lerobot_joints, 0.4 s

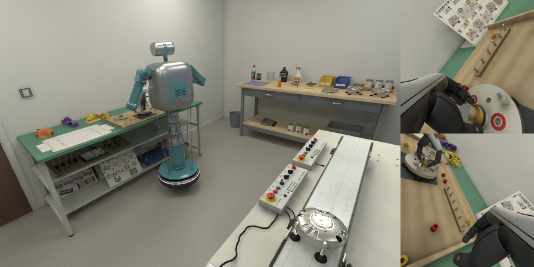R joints 21 54 -23 114 66 -65 -13, 429 -265 167, 0 0 -100, 70 71 0, 12, tips 15 27 125, 15 66 126, 6 43 74. L joints 11 28 -39 121 6 -78 38, 392 135 86, -1 0 -100, -99 17 0, 34, tips 15 -21 124, 24 -69 125, 6 -70 125. Torso joints 411. Base. Camera -1754 1025 739, 72 -56 -41, -63 -78 -4
{"right_j1.pos": 20.5, "right_j2.pos": 54.3, "right_j3.pos": -22.7, "right_j4.pos": 113.6, "right_j5.pos": 66.1, "right_j6.pos": -65.1, "right_j7.pos": -13.5, "right_grip.pos": 13, "right_thumb_x.pos": 15.2, "right_thumb_y.pos": 27.3, "right_thumb_z.pos": 124.6, "right_index_x.pos": 15.5, "right_index_y.pos": 66.2, "right_index_z.pos": 125.6, "right_middle_x.pos": 6.1, "right_middle_y.pos": 43.3, "right_middle_z.pos": 74.2, "left_j1.pos": 11.4, "left_j2.pos": 27.6, "left_j3.pos": -38.7, "left_j4.pos": 121.3, "left_j5.pos": 5.6, "left_j6.pos": -78.3, "left_j7.pos": 37.6, "left_grip.pos": 35, "left_thumb_x.pos": 14.8, "left_thumb_y.pos": -20.6, "left_thumb_z.pos": 124.0, "left_index_x.pos": 23.6, "left_index_y.pos": -69.0, "left_index_z.pos": 125.3, "left_middle_x.pos": 6.4, "left_middle_y.pos": -69.7, "left_middle_z.pos": 125.4, "t1.pos": 410.8, "forward.pos": 0.0, "left.pos": 0.0, "turn_left.pos": 0.0}

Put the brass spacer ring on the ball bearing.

{"right_j1.pos": 21.6, "right_j2.pos": 52.7, "right_j3.pos": -23.9, "right_j4.pos": 113.2, "right_j5.pos": 64.6, "right_j6.pos": -65.6, "right_j7.pos": -12.7, "right_grip.pos": 12, "right_thumb_x.pos": 15.4, "right_thumb_y.pos": 27.4, "right_thumb_z.pos": 124.6, "right_index_x.pos": 15.3, "right_index_y.pos": 66.2, "right_index_z.pos": 125.6, "right_middle_x.pos": 6.0, "right_middle_y.pos": 43.4, "right_middle_z.pos": 74.2, "left_j1.pos": 11.1, "left_j2.pos": 27.6, "left_j3.pos": -38.8, "left_j4.pos": 121.1, "left_j5.pos": 5.4, "left_j6.pos": -77.9, "left_j7.pos": 37.7, "left_grip.pos": 19, "left_thumb_x.pos": 16.6, "left_thumb_y.pos": -29.3, "left_thumb_z.pos": 123.2, "left_index_x.pos": 23.1, "left_index_y.pos": -63.9, "left_index_z.pos": 124.0, "left_middle_x.pos": 6.4, "left_middle_y.pos": -64.8, "left_middle_z.pos": 123.9, "t1.pos": 410.8, "forward.pos": 0.0, "left.pos": -0.2, "turn_left.pos": 0.0}
